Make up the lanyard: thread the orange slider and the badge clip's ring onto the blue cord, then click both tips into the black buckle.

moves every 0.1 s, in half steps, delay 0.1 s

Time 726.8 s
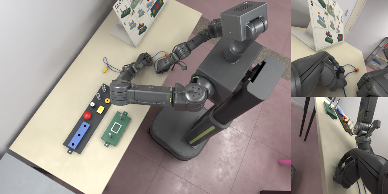C569 R548822413500600500404500471004t515527590i516551591m506537556r492535549l482535544e626787470 L532815430589541520524494403007t515476591i515449592m505462552r491464547l482465543e492744348

Ri499501500m500500505
Rl500500501
Rr500500502l501499503
Rm499500501
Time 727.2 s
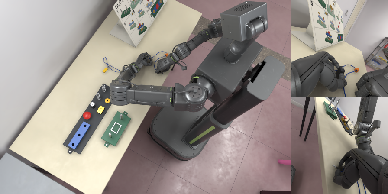C569 R548822413500600500404500471006t514526590i515553591m506537561r492534555l482533548e626787470 L532815430589541520524494403007t515476591i515449592m505462552r491464547l482465543e492744348

hold
Rm500500501
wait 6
R497500503499492501500
R495500506499486501500
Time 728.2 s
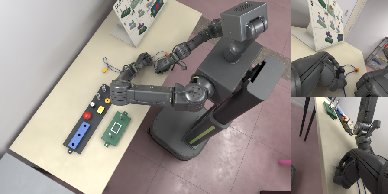C569 R548822413500600500404500471006t514526590i515553591m506537562r492534555l482533550e626787470 L532815430589541520524494403007t515476591i515449592m505462552r491464547l482465543e492744348

R496502507
R499504504500492500500
hold
R500502500
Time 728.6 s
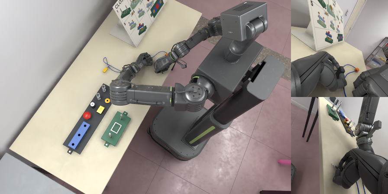C569 R547822414500600500406499465006t514526590i515553591m506537562r492534555l482533550e625785472 L532815430589541520524494403007t515476591i515449592m505462552r491464547l482465543e492744348

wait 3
R501500499
R501504499
R501506499
R501508499
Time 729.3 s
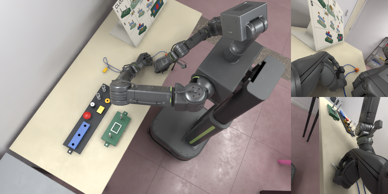C569 R547823414499600500407499464006t514526590i515552591m506537562r492534555l482533550e625785472 L532815430589541520524494403007t515476591i515449592m505462552r491464547l482465543e492744348

R503508500t500500501
R503510500i500501501
Ri500501502
hold
hold
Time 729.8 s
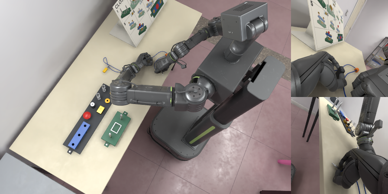C569 R547823414499600499407499464006t515526590i515552590m506537562r492534555l482533550e625785472 L532815429589541520524494403007t515476591i515449592m505462552r491464547l482465543e492744349

R501502499t500502500i500498500m500500499r500500499
R503504497t500505499i500496499m500500497r500500497l500500498
Rt501506498i501495498
Ri501496499m500500497l501500498
Rt500501500i500499500m500500497r500500498l501500498
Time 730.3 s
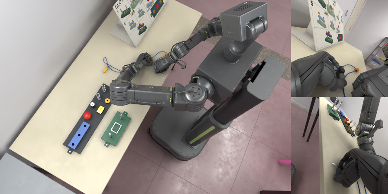C569 R547823414499600500407499464000t515531588i516548589m506537559r492534553l482533548e625785471 L532815430589541520524494403007t516476591i515450592m505462552r491464547l482465543e492744348

R504502498t499496502i499503502r500500498
Rr499501499l500501499
Rt500495502i499504503m500500501r499501501l499501501
Rm500500503r500500502
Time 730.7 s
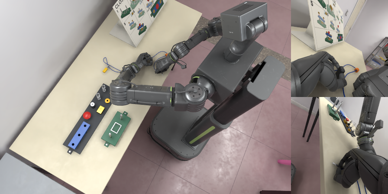C569 R547823414499600500407499464001t514529589i515549590m506537557r492534551l482533547e625785471 L532815429589541520524494403007t516476591i515450592m505462552r491464547l482465543e492744348

Rr500500502l500500502
Rm500500503r500500502
hold
Rt500502500i500499500
R501502499t500505499i500496499m500500498r500500499l500500499
Rt501508497i501494498m500500497r500500498l500500498
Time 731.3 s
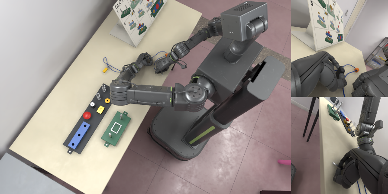C569 R547823414499600500407499464002t515528589i515549590m506536561r492534554l482533548e625785471 L532815430589541520524494403007t516476591i515450592m505462552r491464547l482465543e492744348

hold
R503500500t501506498i501495498m500500497r500500498l501501498
Rr500500498l501501498
Rm500500497r500500498
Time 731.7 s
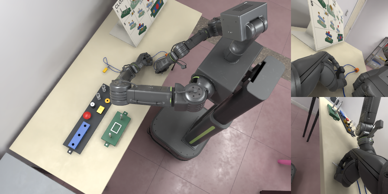C569 R547823414499600500407499464000t515532589i516547590m506536557r492534552l482534546e625785471 L532815430589541520524494403007t516476591i515450592m505462552r491464547l482465543e492744348

Ri501494498r500500498l500500498
Rm500500498r500500498
Rt500506497m500501498r500501498l500500498
hold
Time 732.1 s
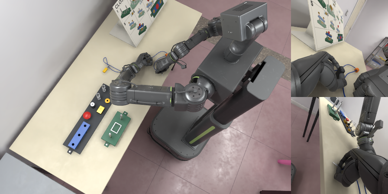C569 R547823414500600500407499464000t515532589i516547590m506537554r492534549l482534544e625785471 L532815429589541520524494403007t516476591i515450592m505462552r491464547l482465543e492744348

hold
hold
Rt501507497i501493497r500501499l500501500
hold
